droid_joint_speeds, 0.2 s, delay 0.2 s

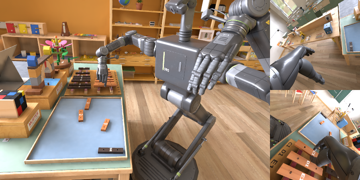R joints 93 110 -103 120 117 -55 -65, 279 -407 78, 0 0 -100, 50 87 0, 10, tips 16 28 124, 16 64 125, 7 44 67, -10 41 60, -21 40 55. L joints 97 65 -37 112 82 -113 38, 414 341 403, 0 0 -100, -100 0 0, 96, tips 15 12 123, 21 -106 124, 4 -106 125, -13 -107 122, -28 -104 102. Torso joints 215. Base. Camera 862 548 586, -60 -67 -44, -76 65 7

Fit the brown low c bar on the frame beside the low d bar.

[-0.03, -0.03, -0.08, -0.02, -0.01, 0.10, -0.05, 1.00, -0.008, -0.001, 0.000, 0.000, 0.000, 0.000, 0.000, 0.000, 0.000, 0.000, 0.000, 0.000, 0.000, 0.000, 0.000, 0.00, 0.00, 0.00, 0.00, 0.00, 0.00, 0.00, 0.00, 0.000, 0.000, 0.000, 0.000, 0.000, 0.000, 0.000, 0.000, 0.000, 0.000, 0.000, 0.000, 0.000, 0.000, 0.000, 0.000, 0.000, 0.000, 0.00]
